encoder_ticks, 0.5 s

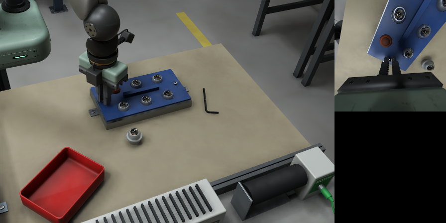R joints -35 29 -3 106 2 45 87, 459 272 44, 0 0 -100, 83 55 0, 9. Torso joints 481. Camera 1154 51 751, -60 36 -71, 42 90 9
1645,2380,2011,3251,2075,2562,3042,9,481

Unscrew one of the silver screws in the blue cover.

1776,2384,2179,3252,1957,2565,2416,0,481
